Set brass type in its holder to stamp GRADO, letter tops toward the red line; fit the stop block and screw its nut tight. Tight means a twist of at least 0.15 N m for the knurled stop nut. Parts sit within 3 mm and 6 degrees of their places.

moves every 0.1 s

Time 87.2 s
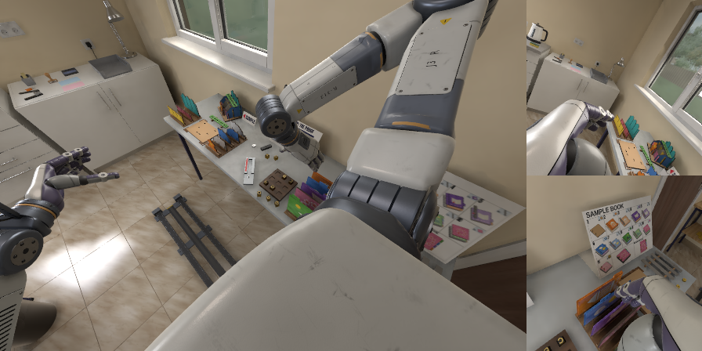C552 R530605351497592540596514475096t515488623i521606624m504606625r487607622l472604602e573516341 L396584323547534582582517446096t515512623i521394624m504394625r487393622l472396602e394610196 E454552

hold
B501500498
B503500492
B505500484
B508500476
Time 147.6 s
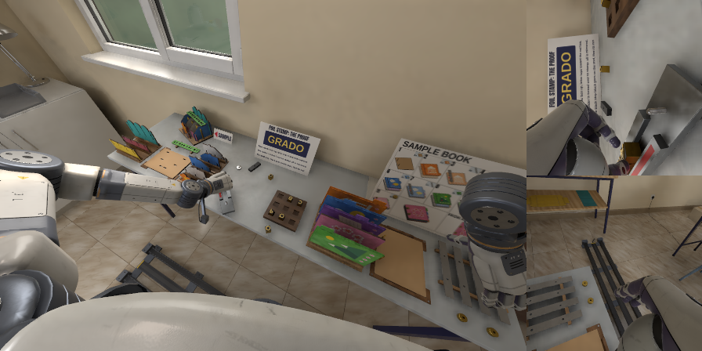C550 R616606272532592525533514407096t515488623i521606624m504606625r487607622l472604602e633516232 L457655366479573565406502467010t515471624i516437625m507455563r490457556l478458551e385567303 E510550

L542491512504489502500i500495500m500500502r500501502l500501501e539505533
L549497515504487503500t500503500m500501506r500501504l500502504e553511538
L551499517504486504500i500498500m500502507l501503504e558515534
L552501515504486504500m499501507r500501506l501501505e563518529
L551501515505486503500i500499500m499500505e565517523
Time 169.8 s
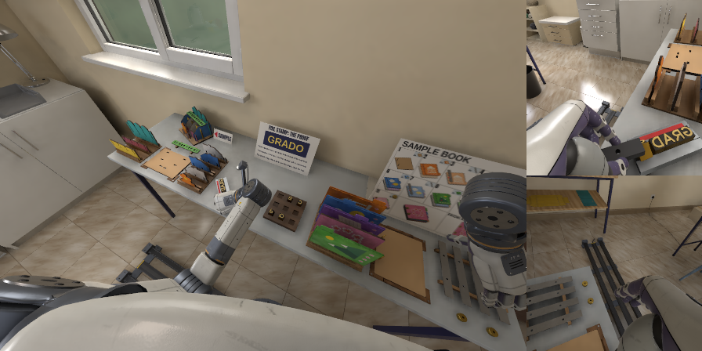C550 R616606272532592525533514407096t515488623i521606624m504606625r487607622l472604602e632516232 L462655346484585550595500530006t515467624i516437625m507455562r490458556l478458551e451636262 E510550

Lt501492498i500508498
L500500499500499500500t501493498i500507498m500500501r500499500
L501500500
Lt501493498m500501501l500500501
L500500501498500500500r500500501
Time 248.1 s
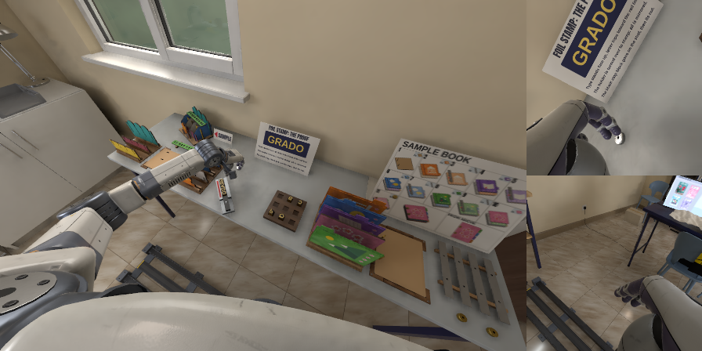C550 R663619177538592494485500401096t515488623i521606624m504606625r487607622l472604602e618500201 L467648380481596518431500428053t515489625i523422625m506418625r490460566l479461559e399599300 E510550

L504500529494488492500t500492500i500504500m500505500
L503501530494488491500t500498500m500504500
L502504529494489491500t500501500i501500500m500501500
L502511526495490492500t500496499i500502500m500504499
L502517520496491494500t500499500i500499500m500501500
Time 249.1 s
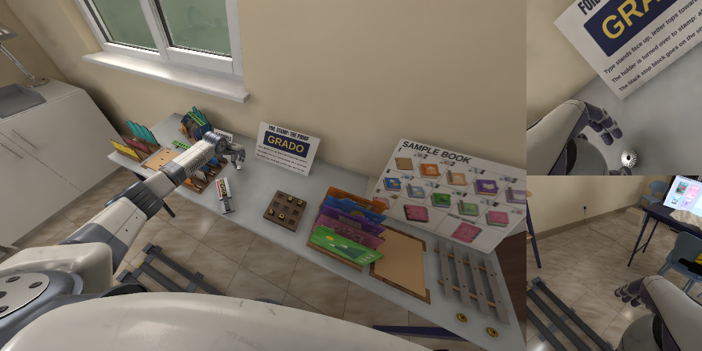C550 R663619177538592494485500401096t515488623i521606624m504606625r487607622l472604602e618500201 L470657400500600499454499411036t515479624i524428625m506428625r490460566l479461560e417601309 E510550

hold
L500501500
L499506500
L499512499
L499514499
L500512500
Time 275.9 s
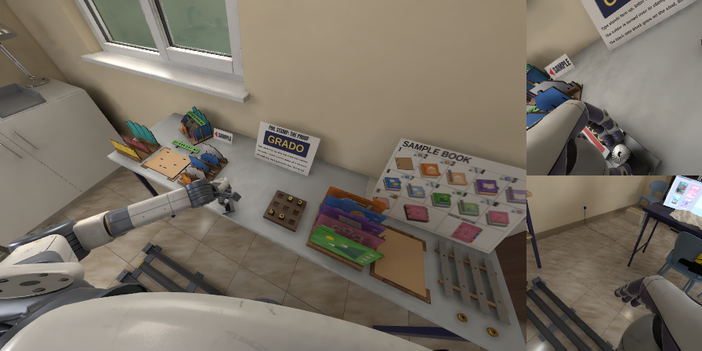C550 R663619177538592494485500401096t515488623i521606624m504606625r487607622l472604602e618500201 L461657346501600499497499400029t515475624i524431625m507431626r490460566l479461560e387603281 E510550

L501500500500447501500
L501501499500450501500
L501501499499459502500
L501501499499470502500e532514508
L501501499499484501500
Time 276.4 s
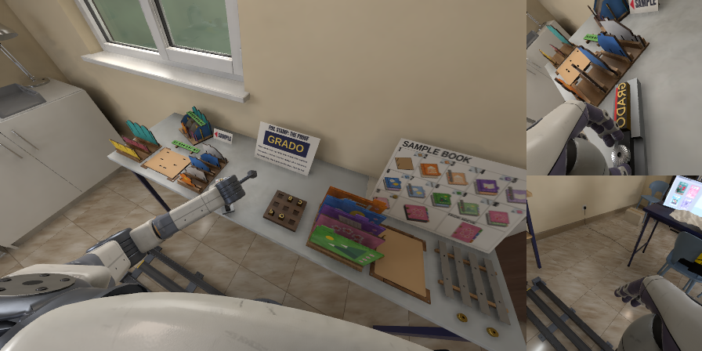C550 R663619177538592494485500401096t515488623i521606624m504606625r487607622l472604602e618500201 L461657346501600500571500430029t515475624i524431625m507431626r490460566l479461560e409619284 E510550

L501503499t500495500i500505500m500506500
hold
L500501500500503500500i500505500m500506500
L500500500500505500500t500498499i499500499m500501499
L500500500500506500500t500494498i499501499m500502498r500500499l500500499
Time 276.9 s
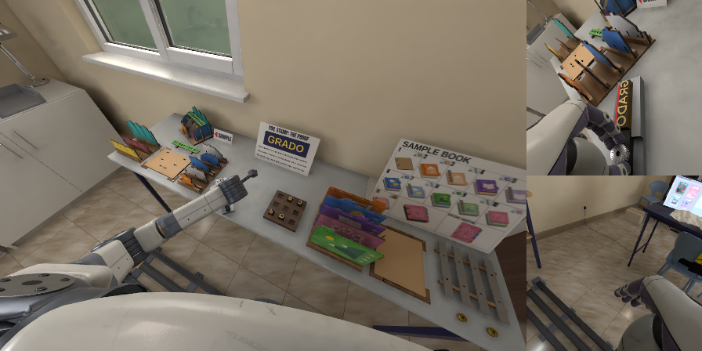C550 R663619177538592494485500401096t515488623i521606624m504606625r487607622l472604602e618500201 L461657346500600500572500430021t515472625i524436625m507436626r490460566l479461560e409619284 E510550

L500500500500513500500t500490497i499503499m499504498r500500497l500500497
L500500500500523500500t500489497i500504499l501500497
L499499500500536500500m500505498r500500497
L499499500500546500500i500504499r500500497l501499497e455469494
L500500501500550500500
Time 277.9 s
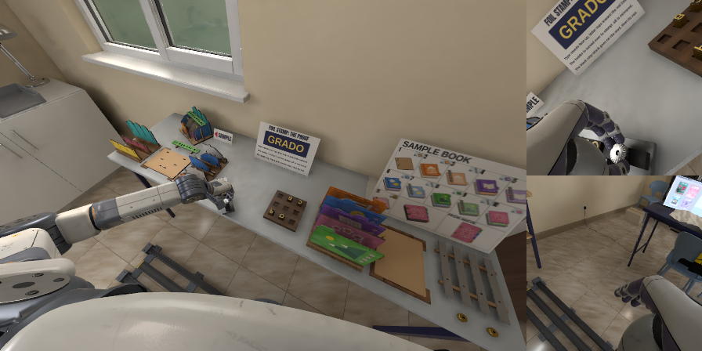C550 R663619177538592494485500401096t515488623i521606624m504606625r487607622l472604602e618500201 L461658346499600500440499420018t516470624i524437625m507436625r491460558l479460553e379591283 E510550

L500500501499536499500
L499499501499534499500r499499499l500499499
L499499501500534499500
L500500501500535499500
L500499501500539499500i499504499r500498499l500499499
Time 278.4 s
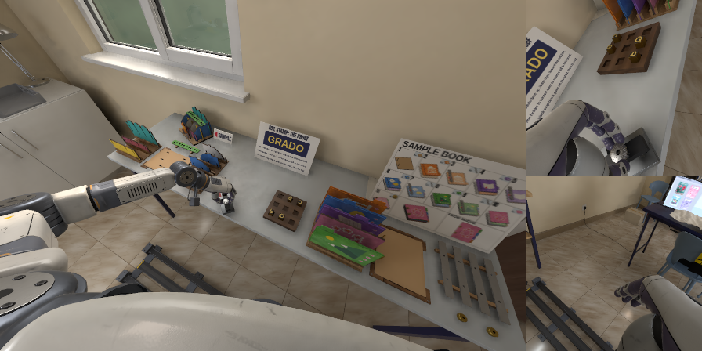C550 R663619177538592494485500401096t515488623i521606624m504606625r487607622l472604602e618500201 L461658346499600500404499473018t516470624i524437625m507436625r490458556l479459551e380584290 E510550

L500499501500543499500
L501500501499546500500
L501499501499550500500e532506530
L501499500500551500500
L501499500500551500500
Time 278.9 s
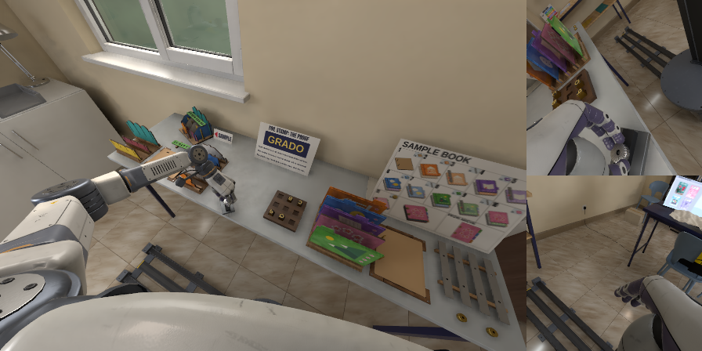C550 R663619177538592494485500401096t515488623i521606624m504606625r487607622l472604602e618500201 L461658346500600500418500557018t516470624i524437625m507436625r490457556l478458551e394589302 E510550

L501499500499551501500e539499530
L501499500499552501500e538493530
L501499500500552501500
L501499500500552501500
L501499500500551501500e528492516
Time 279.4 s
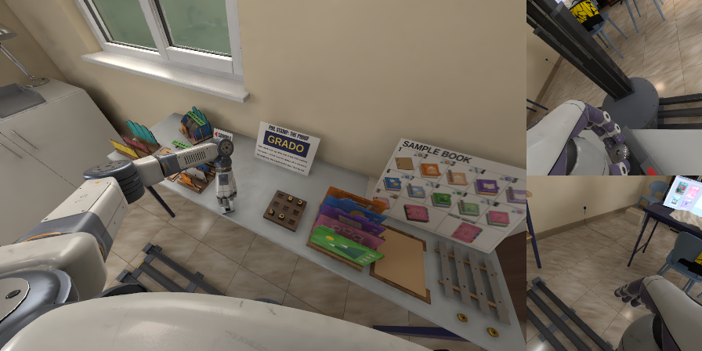C550 R663619177538592494485500401096t515488623i521606624m504606625r487607622l472604602e618500201 L461657346501600500490500599018t516470624i524437625m507436625r490457556l478458551e412586315 E510550

L501499500500551501500e523487515
L501499500500543501500e517484513
L500499500500532501500t498491498i499505498e510484510
L500499500500519501500t498493499i499504499m500504499
Lt498495499i499503499m500503499
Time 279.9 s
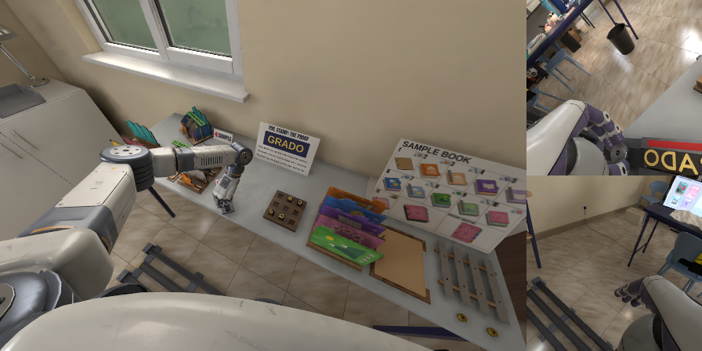C550 R663619177538592494485500401096t515488623i521606624m504606625r487607622l472604602e618500201 L461658346500600500562500578019t516470624i524437625m507436625r490457556l478458551e419580321 E510550

hold
Ll500500501
Lt499495499m500503499
Lt500498500i500501500m500501500
Lt500501500i500499500m500499500l500500499
L500498500t500503500i500497500m500497500
Lt500504500i500496500m500496500
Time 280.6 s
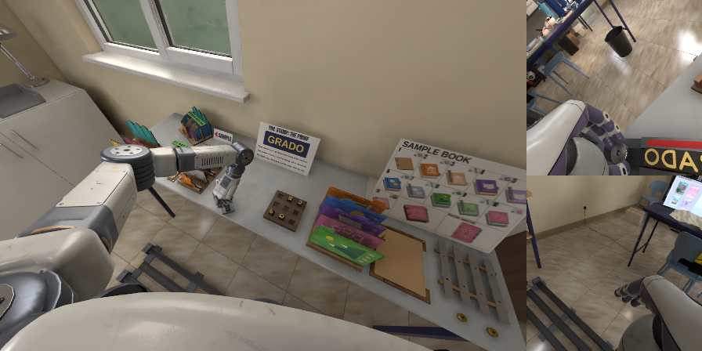C550 R663619177538592494485500401096t515488623i521606624m504606625r487607622l472604602e618500201 L461657346500600500563500578022t515472624i523435625m507435626r490457556l478458550e420580321 E510550

L500498500500492500500
L500499500500480500500i500499500m500497500r500501502l501501503
L500500500500467500500i500499501r500502506e492504496
L500501500500455500500r500502504l501502506
L499500500500450500500i500499500r500503504l500501503
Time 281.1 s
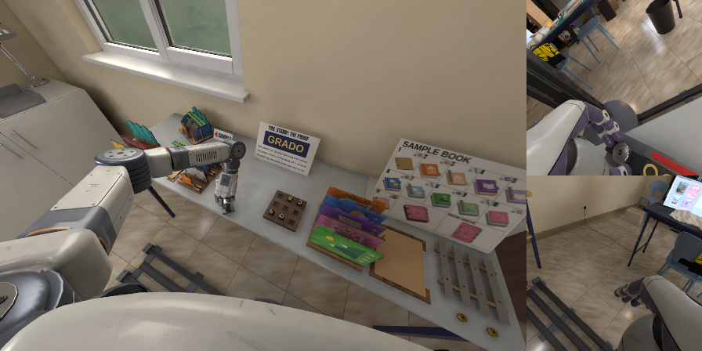C550 R663619177538592494485500401096t515488623i521606624m504606625r487607622l472604602e618500201 L461657346500600500521500598029t515475625i523432626m507431626r490459560l478460554e416581319 E510550

L499500500500449500500m500501500r500502504l501502503e472504485
L499500500500449500500l501501503
L500500500500449499500
L500500499500448499500r500500502e460500474
L500500499501449500500l500500501
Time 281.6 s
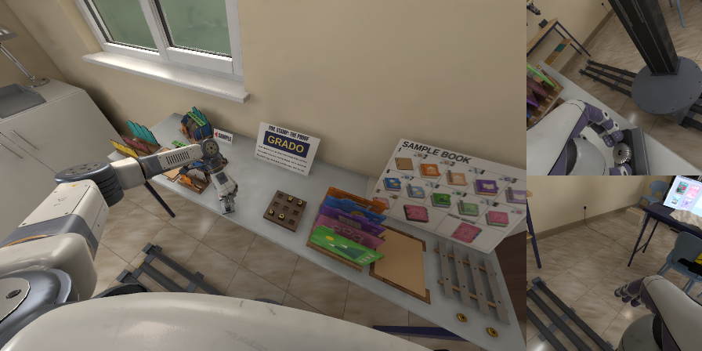C550 R663619177538592494485500401096t515488623i521606624m504606625r487607622l472604602e618500201 L461657346499600499432500573029t515475625i523431625m507431626r490461564l479461558e399583309 E510550

L499500500501448500500r500499501l500500501
L500500500501449499500r500499501e465492470
L500499499501453499500
L500499499501457499500
L500501499500460500500
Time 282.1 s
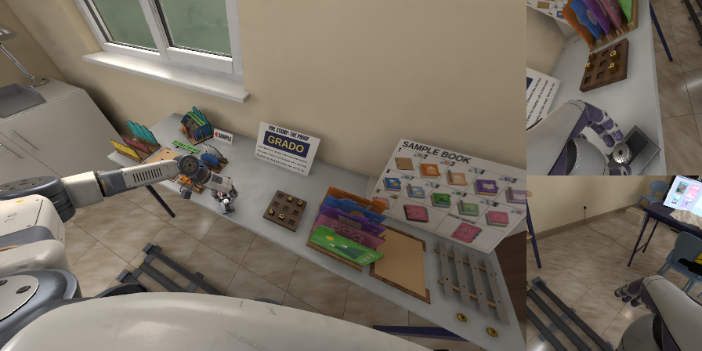C550 R663619177538592494485500401096t515488623i521606624m504606625r487607622l472604602e618500201 L461657346499600499401499490029t515475625i523431625m507431626r490460566l479461559e382579295 E510550

L501500499500465500500
L501500499501468499500e491502486
L501500499501468499500e493514482
L501500499500465500500e498527479
L501500500500463500500e504538477
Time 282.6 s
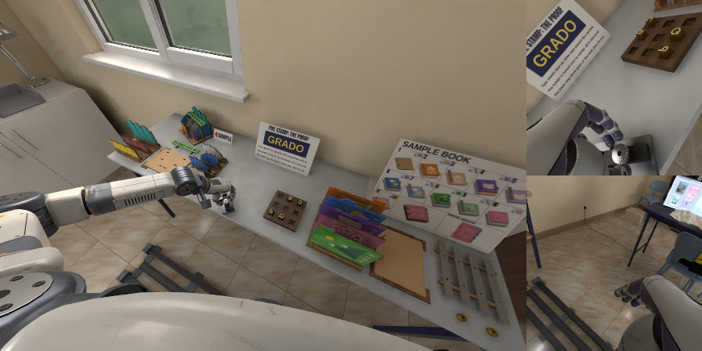C550 R663619177538592494485500401096t515488623i521606624m504606625r487607622l472604602e618500201 L461657346500600499426499433029t515475625i523431625m507432626r490460566l479461559e378584287 E510550

L500500500501459500500e510542478
L499500500500454501500
L500500501500450501500
L501500501500448501500
L500501500500448501500
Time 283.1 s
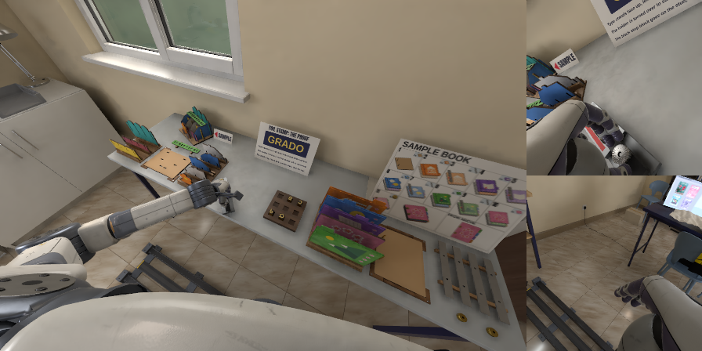C550 R663619177538592494485500401096t515488623i521606624m504606625r487607622l472604602e618500201 L461657346501600499503499400029t515475625i523431625m507431626r490460566l479461559e388605281 E510550

L500501500500447501500
L501501499500452502500
L502501498499462502500e541521510
L501501499499474501500
L500502500499488501500
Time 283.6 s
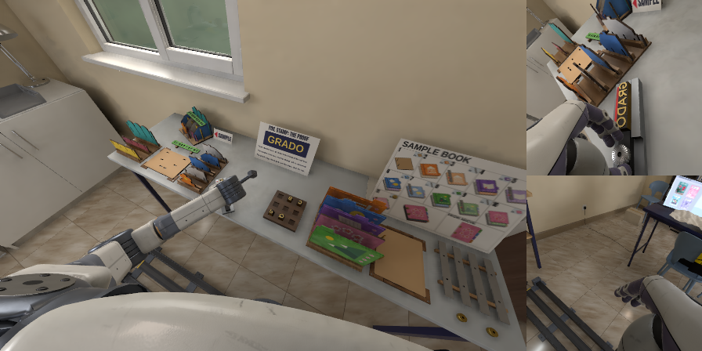C550 R663619177538592494485500401096t515488623i521606624m504606625r487607622l472604602e618500201 L461657346501600500572500431029t515475625i523431625m507432626r490460566l479461559e409620283 E510550

L501503500t500494500i500504500m500506500
L500502500499501501500
L501501499500503500500i500504500m500506499
L500500500500504500500t499500499i500504500m500502499
L500500500500509500500t500496499i500501500m500503499
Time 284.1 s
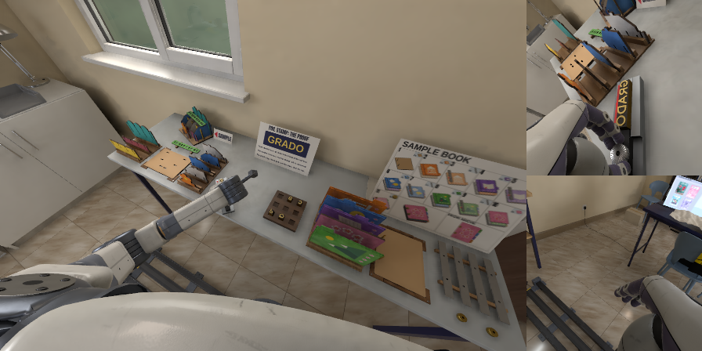C550 R663619177538592494485500401096t515488623i521606624m504606625r487607622l472604602e618500201 L461658346500600500572500430021t516472625i523436625m507436626r490460566l479461559e410620284 E510550

L500500500500517500500t500491498i500502499m499505498r500500497l500499498
L500500499500528500500t500492498i500500499m500504498l501500497
L499500500500541500500t499492498i500502499m500505498r500500497l501500497e458474494
L499500500500550500500t499492498r500500497l501499498
L499500500499553499500t499491498i499503500r500500497l500500498
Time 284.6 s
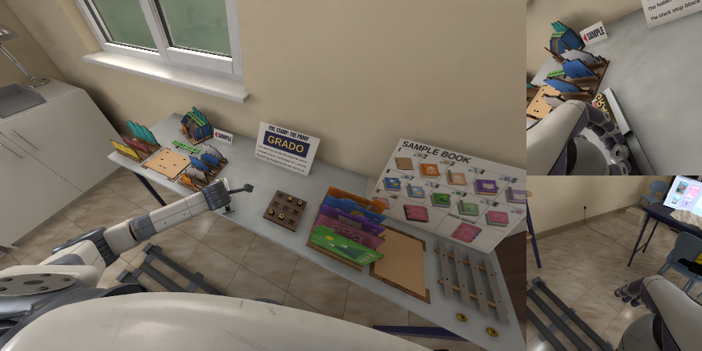C550 R663619177538592494485500401096t515488623i521606624m504606625r487607622l472604602e618500201 L461658346499600500519500402019t517471624i524437625m507437625r490460562l479461556e393610281 E510550

L499500500499553499500t499489497m499506498r500500497l500500498
L500500500500551499500t499489497i499504499r500500497l500500498
L500500500500548499500t498489497l500499498e478460509
L499500501500543498500m500507498r500499498l500499498
L499499501500537498500
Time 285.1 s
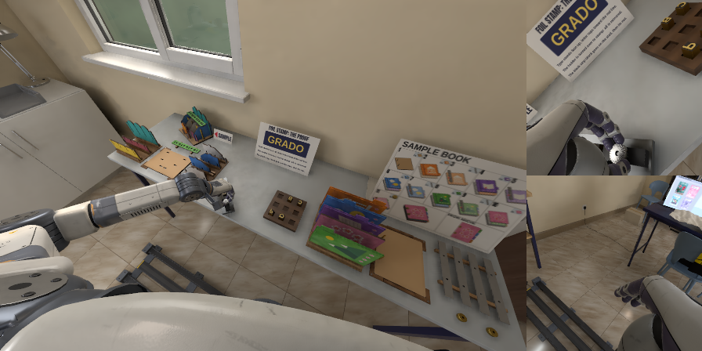C550 R663619177538592494485500401096t515488623i521606624m504606625r487607622l472604602e618500201 L462658346499600499433499426018t516470624i523437625m506437625r491460558l479460553e379590284 E510550

L499499501500534499500
L499500502500534500500r499499498l500499499
L499500502500535500500
L499500502499535499500
L500500502499541499500t497489497r500498499l500499499
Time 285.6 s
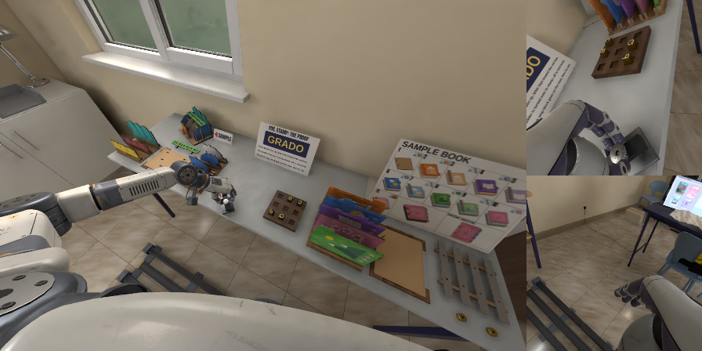C550 R663619177538592494485500401096t515488623i521606624m504606625r487607622l472604602e618500201 L461658346499600500402499481018t517470624i523437625m506437626r490458556l478459551e381585291 E510550

L500499502500547499500
L500499502500551499500
L501499502500553500500
L501499501499554500500e539501534
L501499501499554500500
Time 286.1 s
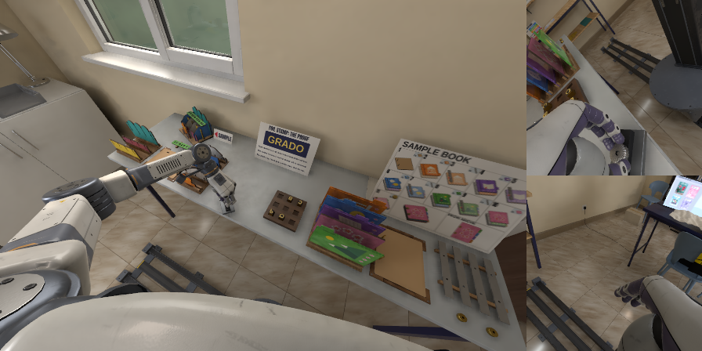C550 R663619177538592494485500401096t515488623i521606624m504606625r487607622l472604602e618500201 L461658346500600500427500569018t516470624i523437625m506437626r490457556l478458551e397589305 E510550

L502499501500554501500e539493530
L502499501500554501500
L501499501499554501500t496490497
L502499500499553501500e529492517
L502499500500545500500
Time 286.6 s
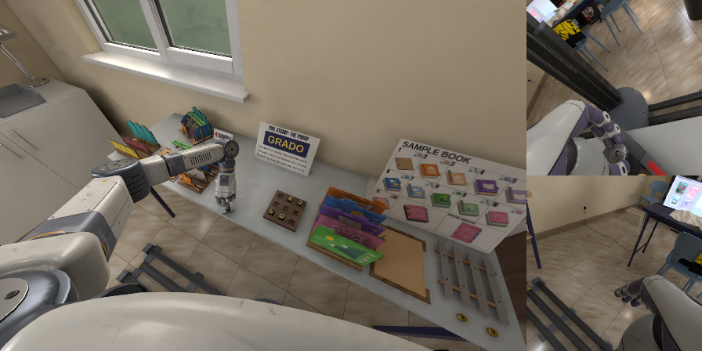C550 R663619177538592494485500401096t515488623i521606624m504606625r487607622l472604602e618500201 L461658346500600500518500598019t516470624i523437625m506437626r490457556l478458551e415586317 E510550

L502499500500534500500e513487511
L501499500500520501500
hold
Lt497491497i500502499m500507497
Lt497492498m500506497
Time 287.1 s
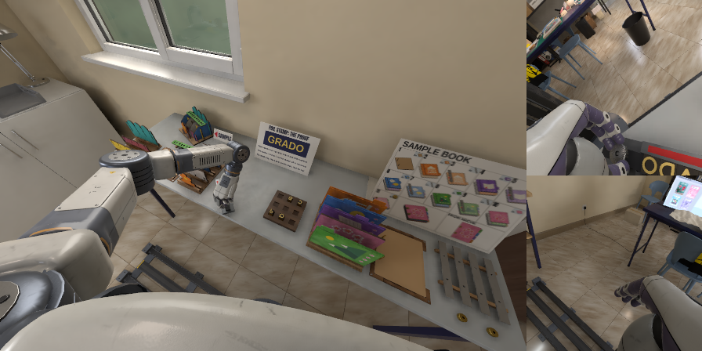C550 R663619177538592494485500401096t515488623i521606624m504606625r487607622l472604602e618500201 L461658346500600500548500587019t515470624i524437624m506436626r490457556l478458551e418582320 E510550

Lt498493499i500502500m500506498
Lt499497499i500501500m500502499
Lt500501500i500499500m500499500
L501498499t500503500i500497500m500497500
L501497499t500504500i499496500m500496500
L500497500500491500500
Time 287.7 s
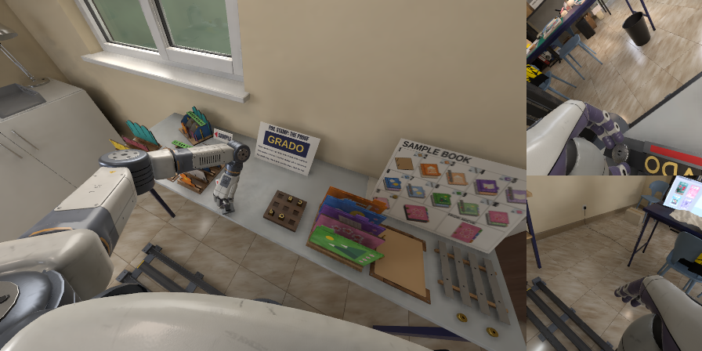C550 R663619177538592494485500401096t515488623i521606624m504606625r487607622l472604602e618500201 L461657346500600500547500588026t515474624i523433625m506433626r490457556l478458551e418582320 E510550

L500499500500479500500i500499500m500497500r500502502l500501502e494500498
L499501500500465500500i500499500r500501504l500501503
L499500501500454500500r500502507l501502506
L499500500500448499500i500499500m500500499l501501503
L499500500500445499500r500500504e465503480
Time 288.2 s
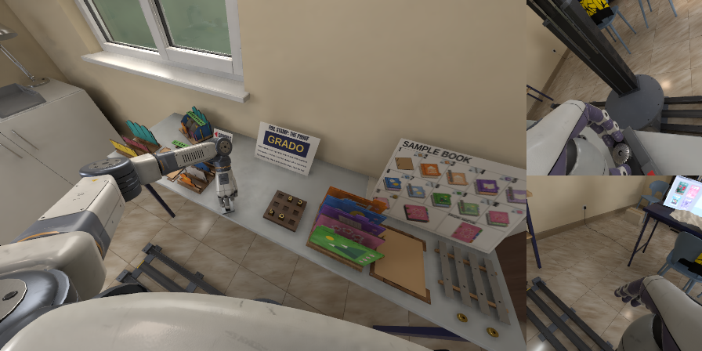C550 R663619177538592494485500401096t515488623i521606624m504606625r487607622l472604602e618500201 L461657346500600500471500596029t515475624i523432625m506431625r490459562l479460556e409585315 E510550

L499500500500446500500r500500502l500500502
L500500500500446500500r500500502
L500500500501446500500r500500502e459496470
L499499500501447499500r500500502l500500502
L499500500501450499500r500501501
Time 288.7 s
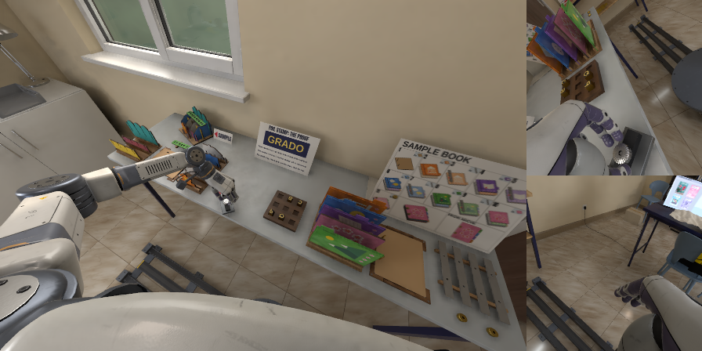C550 R663619177538592494485500401096t515488623i521606624m504606625r487607622l472604602e618500201 L461657346499600499404499527029t515475624i523432625m506431625r490459565l478460558e389583301 E510550

L500500499501452499500r500501501
L500500499501456500500l501501501
L500500499500462500500
L501500499501465499500
L501500499501466499500e492509483
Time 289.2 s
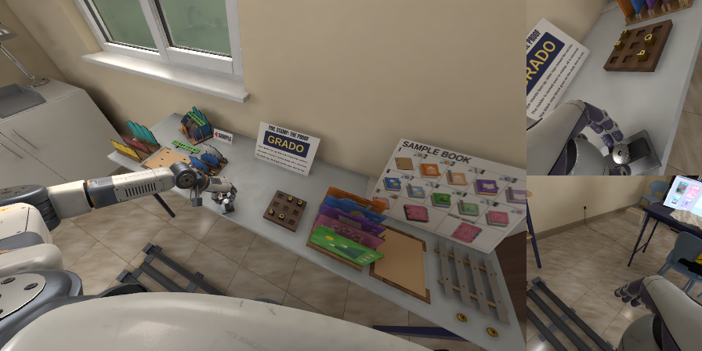C550 R663619177538592494485500401096t515488623i521606624m504606625r487607622l472604602e618500201 L461657346500600500411499454029t515475624i523432625m506431625r490460566l479461560e379580291 E510550

L501500499500466500500e497524479
L501500500500465500500e502532478
L501500501501462500500e509540477
L500500500500455501500
L499500500500448501500
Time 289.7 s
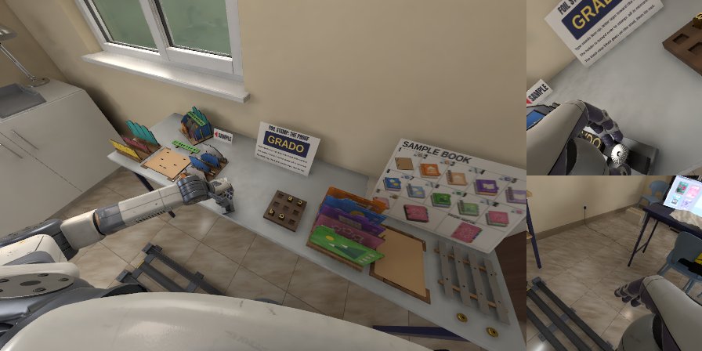C550 R663619177538592494485500401096t515488623i521606624m504606625r487607622l472604602e618500201 L461657346500600499467499406029t515475624i523432625m506431625r490460566l479461560e381597280 E510550

L500500501501445501500
L500501501500445501500
L500500500500446501500
L500501499500448501500
L501501499499459501500
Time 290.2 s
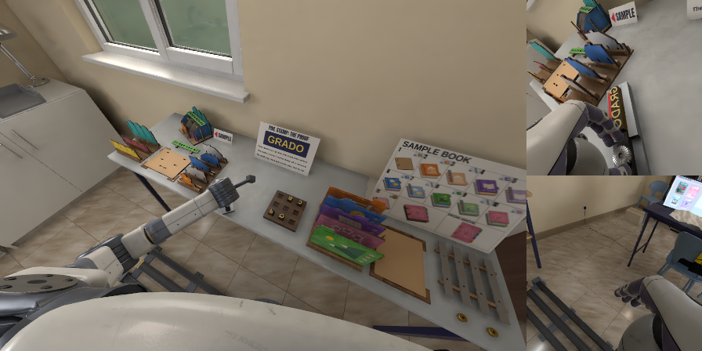C550 R663619177538592494485500401096t515488623i521606624m504606625r487607622l472604602e618500201 L461657346501600501560500420029t515475624i523432625m506431625r490460566l479461560e404619280 E510550

L502501499499472502500
L501502499499486502500
L500503499t500495500i500503500m500504500
L500502499499501500500
L501501500499503500500t500495500i500503500m500504500
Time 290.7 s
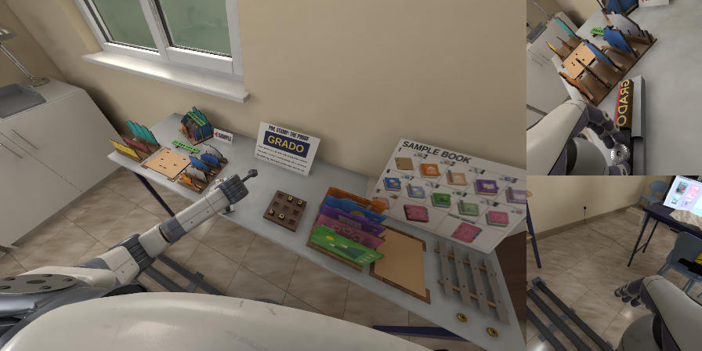C550 R663619177538592494485500401096t515488623i521606624m504606625r487607622l472604602e618500201 L461658346500600500573500432023t515472625i523434625m506434625r490460566l479461560e413623281 E510550

L500501500500504500500t500501500i500504500m500504500
L500500500500507500500m500504501
L500500500500515500500t500498499i500499500m500499500
L500501500500526500500t500493499i500500499m500501499r500500499l500500499e471485497
L500501500500538500500t501491498i500501499m500501498r500500497l500500497
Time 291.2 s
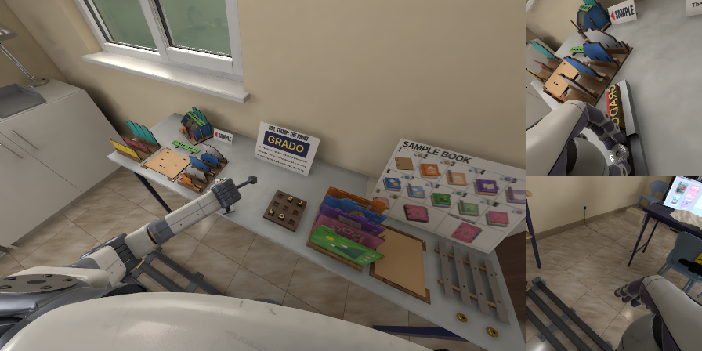C550 R663619177538592494485500401096t515488623i521606624m504606625r487607622l472604602e618500201 L462658346500600500549500413021t516471624i523436625m506436625r490460566l479461559e405619280 E510550

L499500500500547500500t500493499m500503499
L498500500500551499500t499492498m500503499r500500497l501500497
L499500500500552499500t498491498i500502500m500504499r500500497l501499498
L499500501500552499500t498490498i499503500r500500497l501499498
L499500501499550499500t498490497m500505498r500500497l500500498e472457510
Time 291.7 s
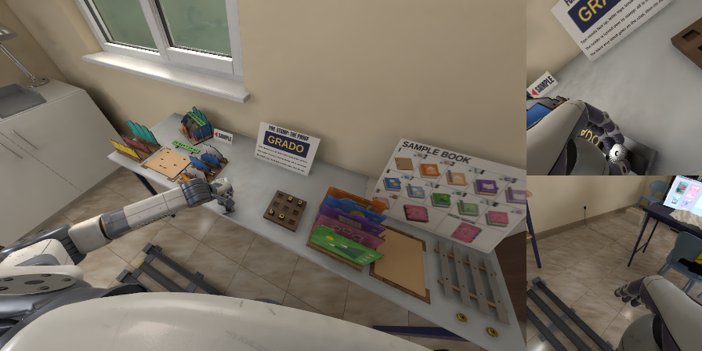C550 R663619177538592494485500401096t515488623i521606624m504606625r487607622l472604602e618500201 L462658346499600499457499410018t516470624i523437625m506436625r490460561l479460555e384601279 E510550

L499499501500546499500r500500497l500500498e481456518
L499499501500541499500l500500498e489457523
L499499502500538499500r500499498l500499498e496461526
L499500502500536499500e502472524
L499499503500534499500
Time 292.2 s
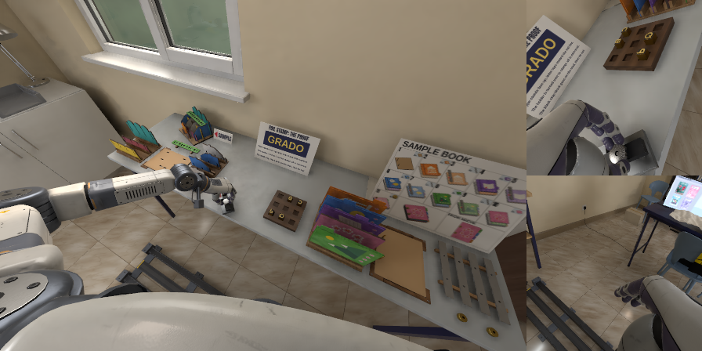C550 R663619177538592494485500401096t515488623i521606624m504606625r487607622l472604602e618500201 L461658346499600500408499462018t516470624i523437625m506436625r491460558l479459552e379580290 E510550

L499499503500536499500m500504499r499499499l500499499
L500499503500540499500
L501499502500544499500
L501499502499548500500t497491498i500504499r500499499
L501499502499551500500e534506531
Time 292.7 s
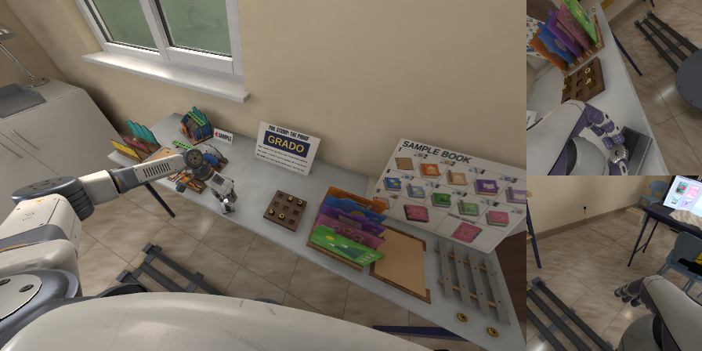C550 R663619177538592494485500401096t515488623i521606624m504606625r487607622l472604602e618500201 L461658346499600500408500540018t516470624i523437625m506435625r490458557l478459551e388584300 E510550

L502499502500551500500
L502499501500552500500
L502499501499551500500t497491497r500499499e540499528
L502499501499552500500
L503499501500552500500
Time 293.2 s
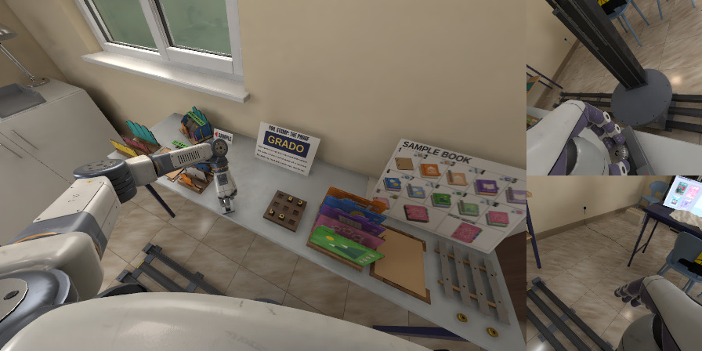C550 R663619177538592494485500401096t515488623i521606624m504606625r487607622l472604602e618500201 L461658346501600500480500598018t515470624i524437625m506435625r490457556l478459551e407585314 E510550

L503499500500549501500
L502499500500540501500e522495512
L502499500499528501500
L502499499499514501500
hold
